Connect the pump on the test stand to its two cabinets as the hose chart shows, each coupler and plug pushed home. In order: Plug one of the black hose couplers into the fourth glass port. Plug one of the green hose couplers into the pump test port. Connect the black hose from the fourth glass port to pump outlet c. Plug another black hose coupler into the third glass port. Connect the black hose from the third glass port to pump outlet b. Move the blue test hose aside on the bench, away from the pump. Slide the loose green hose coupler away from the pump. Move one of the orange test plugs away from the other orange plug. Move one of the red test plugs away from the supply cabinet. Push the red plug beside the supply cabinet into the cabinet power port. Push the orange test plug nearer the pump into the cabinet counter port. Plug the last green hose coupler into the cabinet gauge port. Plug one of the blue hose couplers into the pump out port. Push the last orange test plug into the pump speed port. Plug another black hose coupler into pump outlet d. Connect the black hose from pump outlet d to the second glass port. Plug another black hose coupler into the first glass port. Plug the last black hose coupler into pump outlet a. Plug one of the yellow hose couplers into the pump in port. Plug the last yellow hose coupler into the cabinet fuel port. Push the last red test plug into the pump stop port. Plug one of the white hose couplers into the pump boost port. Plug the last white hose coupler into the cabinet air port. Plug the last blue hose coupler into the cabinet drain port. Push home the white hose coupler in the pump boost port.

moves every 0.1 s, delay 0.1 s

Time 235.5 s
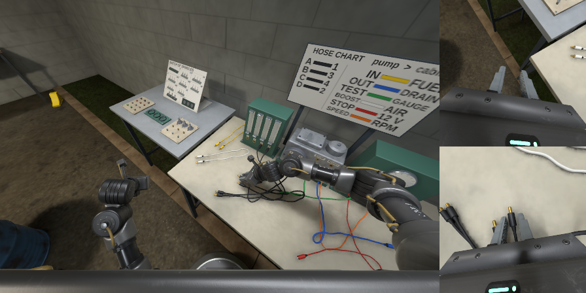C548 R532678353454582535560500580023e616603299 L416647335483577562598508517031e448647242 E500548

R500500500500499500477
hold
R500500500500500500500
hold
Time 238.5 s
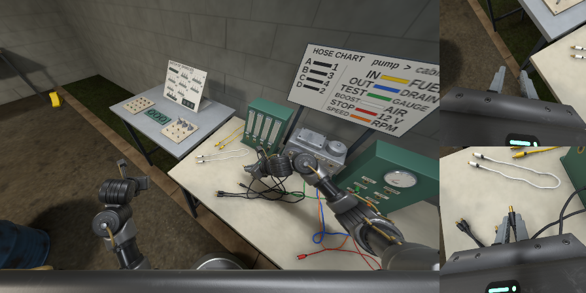C548 R537659357459576550573495568013e609624282 L416647335483577562598508517031e448647242 E500548

R515481514507519502500
R517484512505519502500
R518486510504520503500
R520489509504520503500
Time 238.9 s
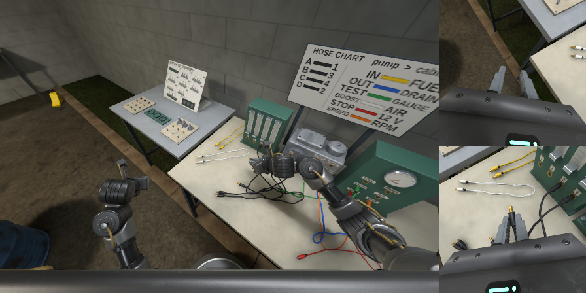C548 R544652362471570565588493547013e610626278 L416647335483577562598508517031e448647242 E500548

R521492508503520502500
R523493507501520502500
R523495505500520502500
R523497504500520502500
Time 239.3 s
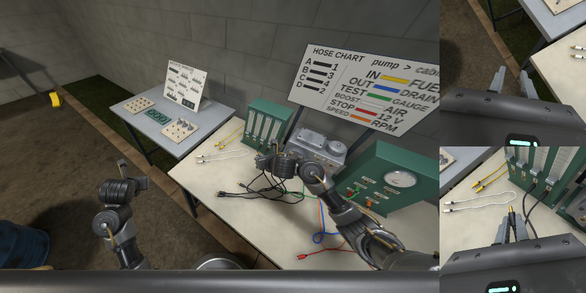C548 R553648365488568573598496520013e609628274 L416647335483577562598508517031e448647242 E500548

R523499502499520502500
R524501500498520502500
R524503499497520502500
R525505498496520502500
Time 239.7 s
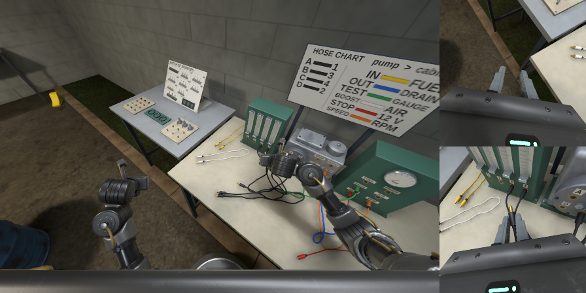C548 R562649366506569572600499493013e607630273 L416647335483577562598508517031e448647242 E500548

R525506497496519502500
R524509495495519502500
R524511494494519502500
R523515493494519502500
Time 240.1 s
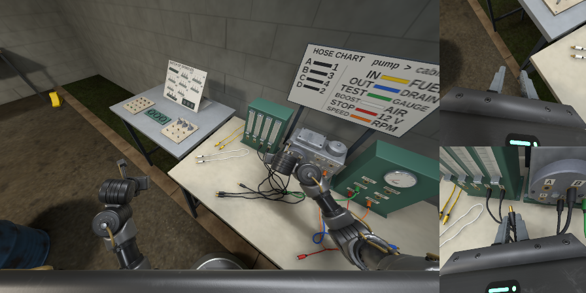C548 R572652364522574564594501467013e603633271 L416647335483577562598508517031e448647242 E500548

R523517492494519502500
R521519492494517502500
R517518493494514503500
R512514494496510502500
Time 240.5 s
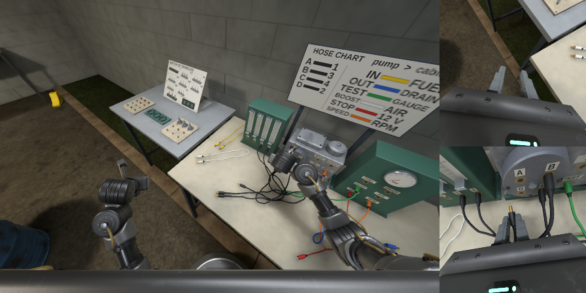C548 R581659361533580550583501444013e600634271 L416648335483577562598508517031e448647242 E500548

R507509496497506501500
R504504498499503500500
hold
hold
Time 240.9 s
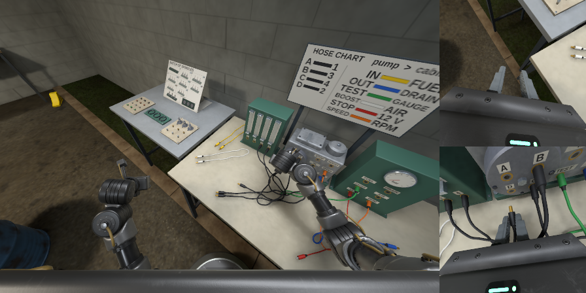C548 R583662360536582545578500438013e599635270 L416648335483577562598508517031e448647242 E500548

hold
hold
R503500501
R506500503
R510500506
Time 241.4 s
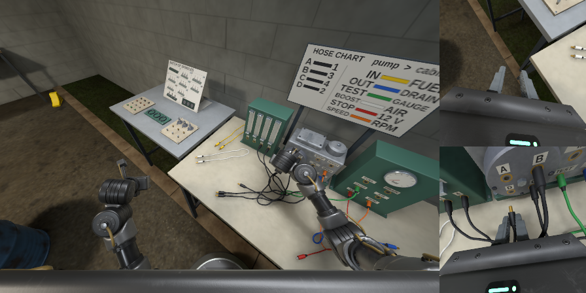C548 R584662360536582545578500438013e600635270 L416648335483577562598508517031e448647242 E500548

R512500508
R512500508
R510499508
R508499508
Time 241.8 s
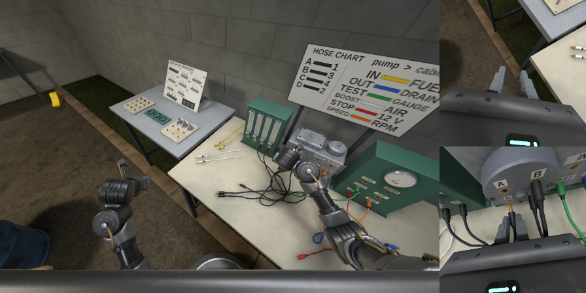C548 R588662363536582545578500438013e600634271 L416648335483577562598508517031e448647242 E500548

R506499507
R505500505
R504500504
hold
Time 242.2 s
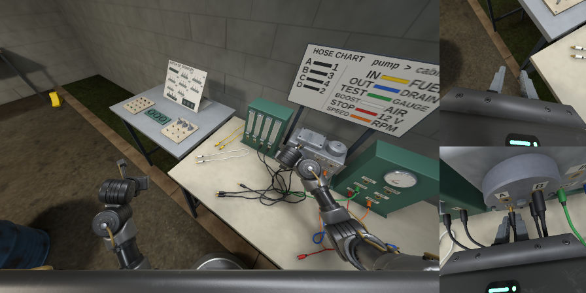C548 R590662366536582545578500438013e601633273 L416648335483577562598508517031e448647242 E500548

hold
hold
R504500503501501499500
R505500505502501498500
R509500510503500498500
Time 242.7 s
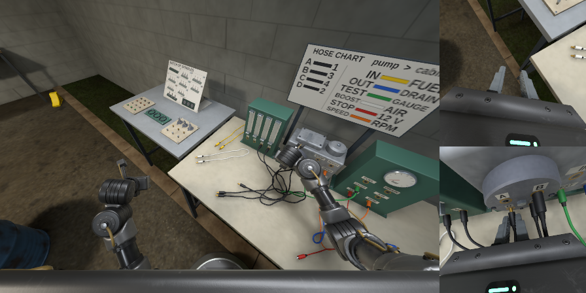C548 R591662366536582545578500438013e601633273 L416648335483577562598508517031e449647242 E500548

R512500513503500498500
R511500513
R509500510
hold
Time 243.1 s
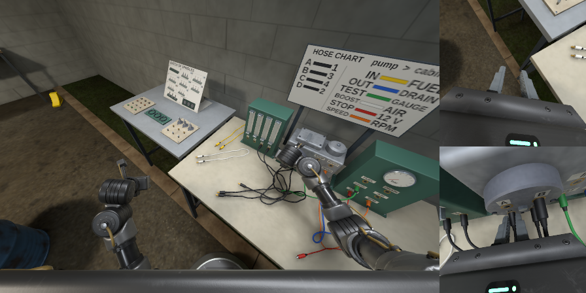C548 R593662369537581546578499438013e604631276 L416647335483577562598508517031e449647243 E500548

hold
R505500505501501500500
R502500501500501501500
R501500499
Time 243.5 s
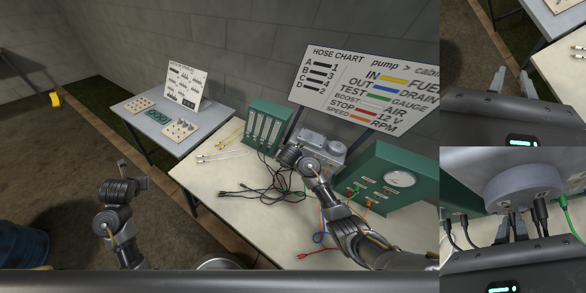C548 R592662368537581545578500437013e603632275 L416647335483577562598508517031e449647243 E500548

R500500497500500500500
R499500497
hold
hold
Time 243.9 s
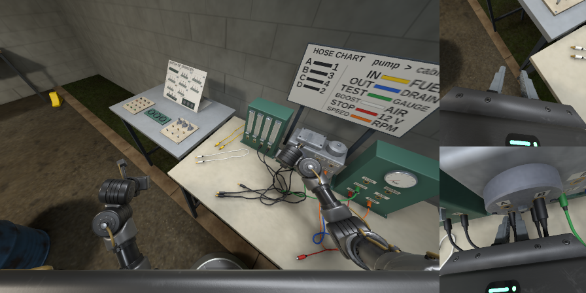C548 R592662367536581546578500437013e602632274 L416648335483577562598508517031e448647242 E500548

R500500498499500500512
R500499498
R497493495
R493484490
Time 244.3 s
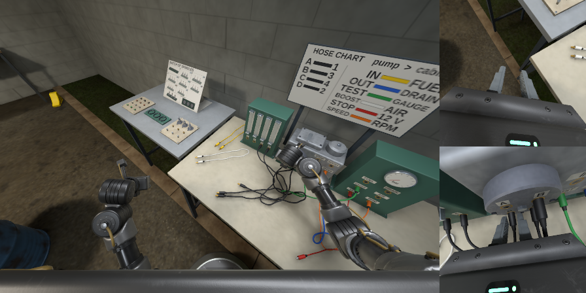C548 R592662367537581545578500437025e602632274 L416648335483577562598508517031e448647242 E500548

R487474485e477512495
R485469482e471513495
R486471483e474510497
R490478487
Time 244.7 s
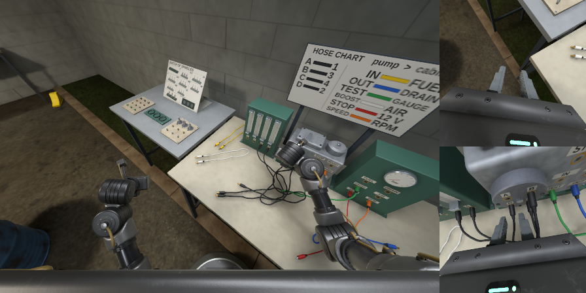C548 R587651361536582545578500438025e594636272 L416647335483577562598508517031e448647242 E500548

R495488493
R498496497
hold
hold
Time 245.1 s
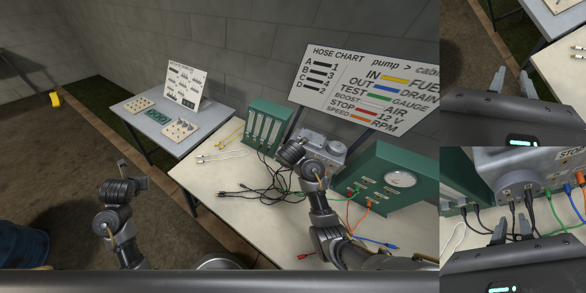C548 R585647359536582545578500438025e589638272 L416647335483577562598508517031e448647242 E500548

hold
hold
R498500501501498500500
R496500502502496499500
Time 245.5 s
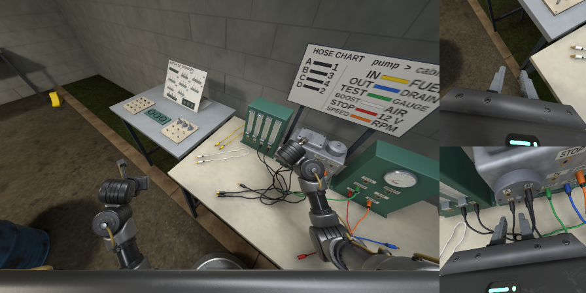C548 R585647359536581545578500438025e589638272 L416647335483577562598508517031e448647242 E500548

R492501503503492498500
R488501504504488497500
R483501504505484497500
R481501505505482497500
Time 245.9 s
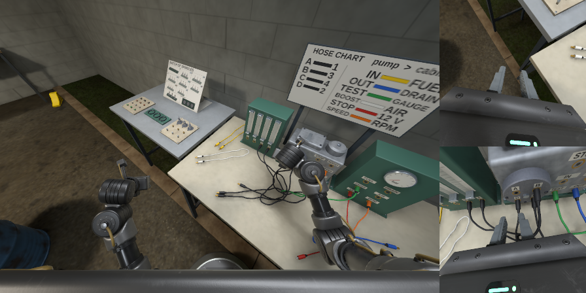C548 R581647360533578553586500448025e592638270 L416647335483577562598508517031e448647242 E500548

R479501505505481497500
R478502504505481497503
R478503502505481497500
R478504501504481497500
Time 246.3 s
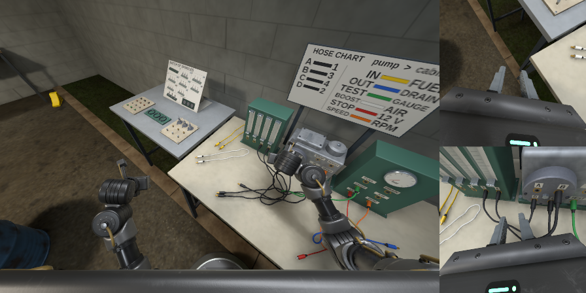C548 R573648362521573565596498472025e598636268 L416647335483577562598508517031e448647242 E500548

R478504500503480497500
R477505499503480497500
R477506497502480497500
R478507496501480497500e520487504
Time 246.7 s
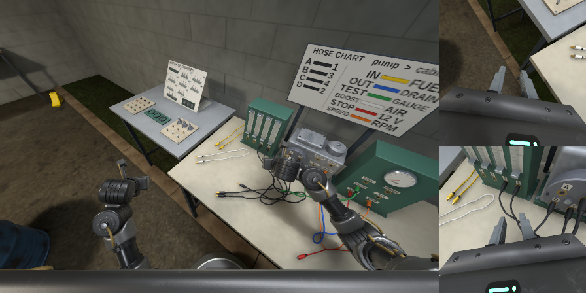C548 R563650362505569572600494498028e609631269 L416647335483577562598508517031e448647242 E500548

R477508495500480498500
R477508493500480498500
R477509492500480498500
R478509491499480498503
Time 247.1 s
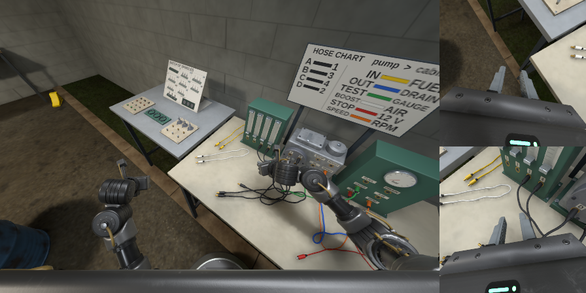C548 R554653359488569572596490526028e615627270 L416647335483577562598508517031e448647242 E500548

R479511489498480498500
R479511488497480498500
R480512487496480498500
R481512485495481498500
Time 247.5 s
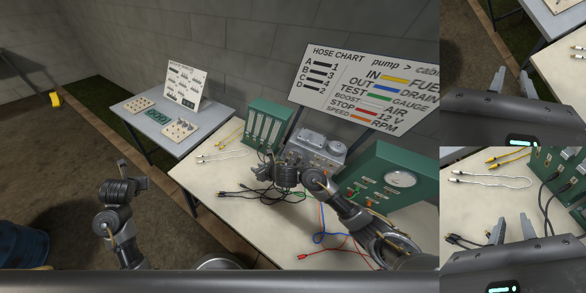C548 R545657355471571564585488551031e616625271 L416647335483577562598508517031e448647242 E500548

R483512484495481498500
R484513483494481499500
R485513481493481499500
R486513481492482499500
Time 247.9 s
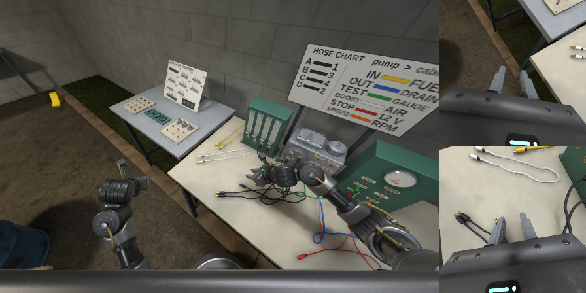C548 R539662349458576549568491573031e616623275 L416647335483577562598508517031e448647242 E500548

R488512481492483498500
R490510483493486498500
R493506488495490499500
R495505492496494500500
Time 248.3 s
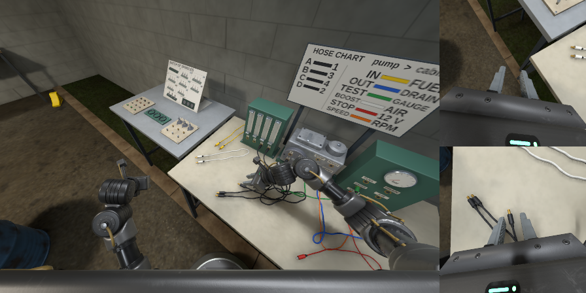C548 R534667341451581531551498586031e615621280 L416647335483577562598508517031e448647242 E500548

R498502497498497500500
R499501499
R500500500
hold
hold
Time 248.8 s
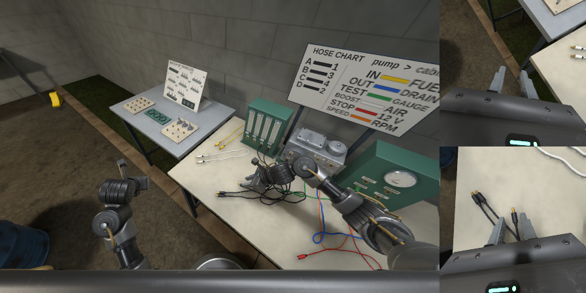C548 R533668340449582527547500588031e614621282 L416647335483577562598508517031e448647242 E500548

R500504501
R499510502500500500494
R498516503500501500500
R498520504
R498519503
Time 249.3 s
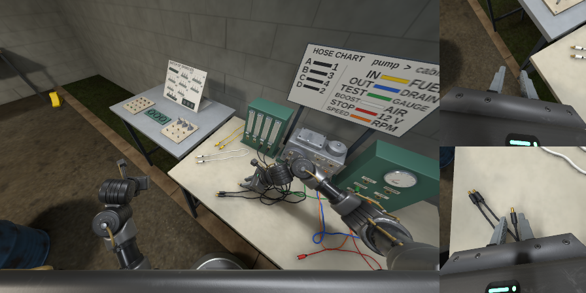C548 R533671341450582527548500588025e613622281 L416647335483577562598508517031e448647242 E500548

R499517501
R500511500
R500507500
R500503500
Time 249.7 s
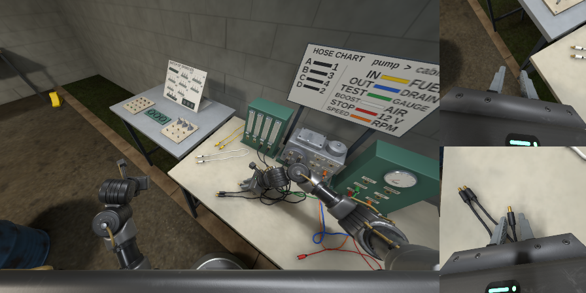C548 R532678342450582528548500588025e611624279 L416647335483577562598508517031e448647242 E500548

hold
hold
R500500500500500500475
hold
hold
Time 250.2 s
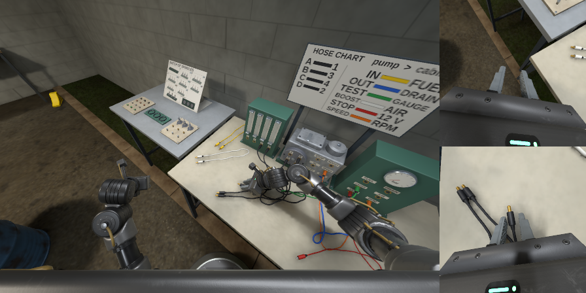C548 R532679342450582528548500588025e611625279 L416647335483577562598508517031e448647242 E500548

hold
hold
hold
R501495499
R502489499
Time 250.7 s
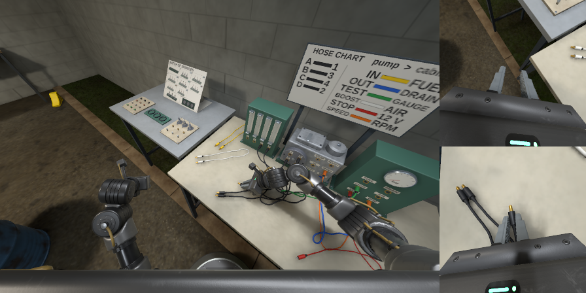C548 R532679342450582528548500588013e611625279 L416647335483577562598508517031e448647242 E500548

R503482499
R504479498
R503480498
R503485499
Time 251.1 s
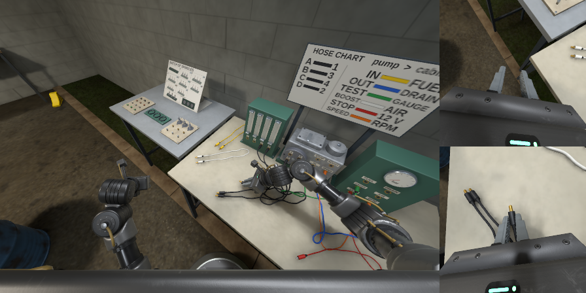C548 R534672341450582528548500588013e613623280 L416647335483577562598508517031e448647242 E500548

R502492502500502500500
R501496506500505500500
R501498511500509500500
R502498516500513500500
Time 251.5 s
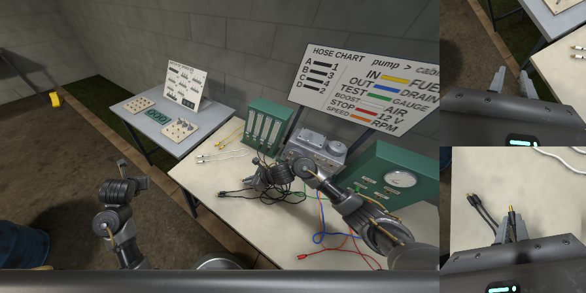C548 R534669342451582530552500585013e614621281 L416647335483577562598508517031e448647242 E500548

R503499521500517500500
R503499523500519500500
R503498524501520500500
R503497525501521500500
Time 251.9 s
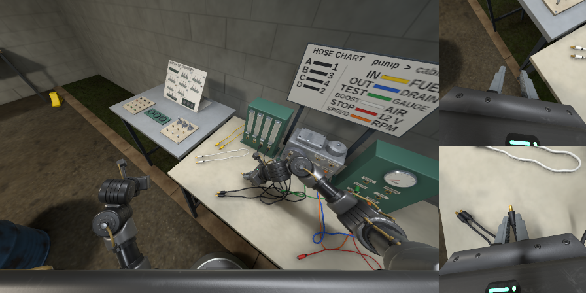C548 R535668351459582540571500571013e611623282 L416647335483577562598508517031e448647242 E500548

R503498525501521500500
R504498524500521500500
R504498524500521500500
R504498524501521500500
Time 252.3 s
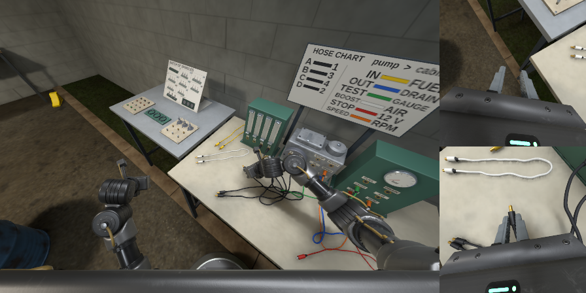C548 R537667361472582551588500548013e605625284 L416647335483577562598508517031e448647242 E500548

R504498524501520500500e484501509
R504498523501520500500e483500511
R505498523500521500500e482499512
R504498523500521500500
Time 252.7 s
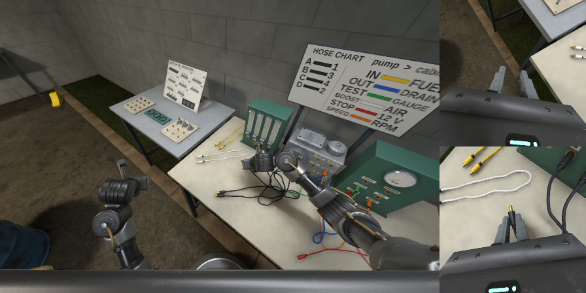C548 R539667370487581557598500521013e598625288 L416647335483577562598508517031e448647242 E500548

R504497523501521500500
R504497522501520499500
R504497522501520500500
R504498523501520500500
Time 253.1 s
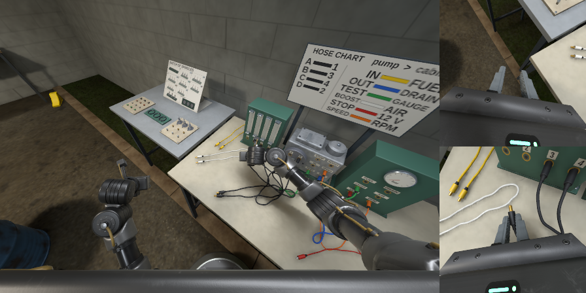C548 R541666379505581558600500493013e591625293 L416647335483577562598508517031e448647242 E500548

R504498523501521500500
R503497522501521500500
R503497522501521500500
R503497522501520500500
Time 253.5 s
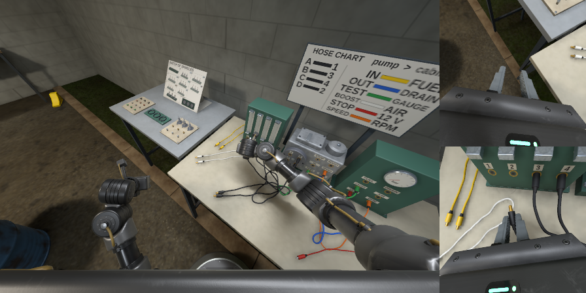C548 R543666388521581555593500464013e583621300 L416647335483577562598508517031e448647242 E500548

R503497520500519500500
R503498518500517500500
R502498514501513500500
R501498509501508500500
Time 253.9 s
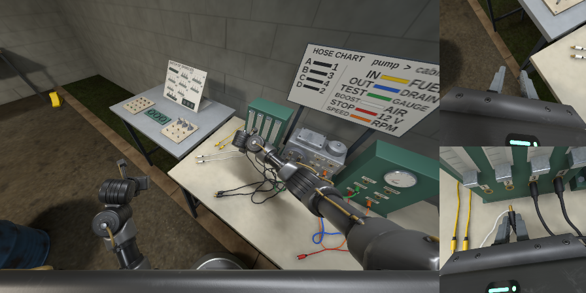C548 R545665396534581548581500442013e573615308 L416647335483577562598508517031e448647242 E500548

R500499505501504500500
R500499502500502500500
R499500501
hold
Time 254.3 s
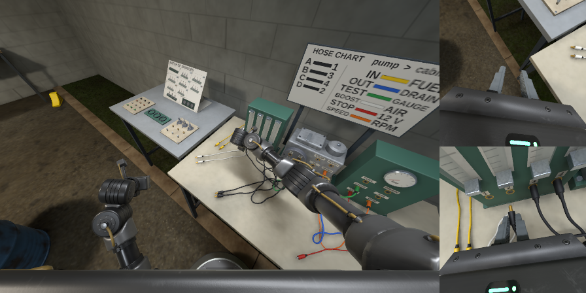C548 R545665398537580546578500438013e570612310 L416647335483577562598508517031e448647242 E500548

hold
hold
R502500502
R506499505
R510499509
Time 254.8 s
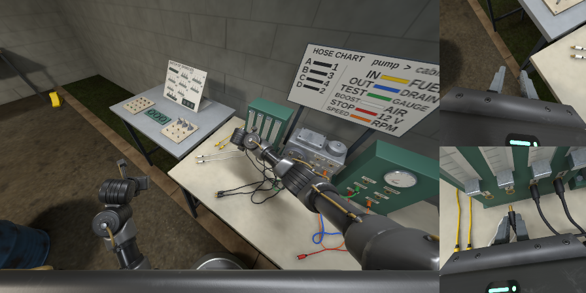C548 R545665398537580546578499438013e570612310 L416647335483577562598508517031e448647242 E500548

R513500511
R512500511
R510499510
R507499508
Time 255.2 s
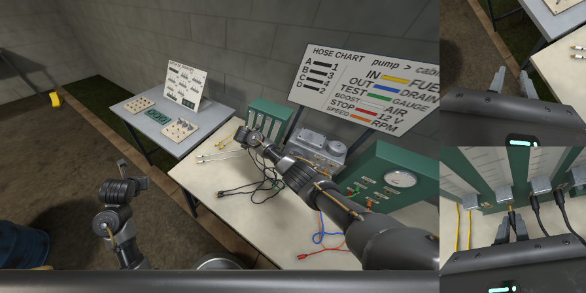C548 R550665401537580546578500438013e571610312 L416647335483577562598508517031e448647242 E500548

R505500506
hold
hold
hold
